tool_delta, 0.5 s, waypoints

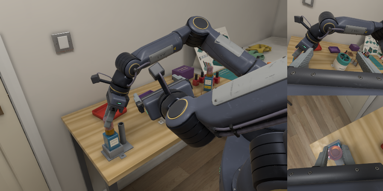R -162 411 595, -44 89 -11, -25 0 97, 33. L 19 241 495, -22 16 96, 92 -30 26, 110. Base. Camera 564, -3 47 88, 100 7 0

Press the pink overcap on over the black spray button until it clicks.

R498500503492501516489 L500500500500500500500 B500500500
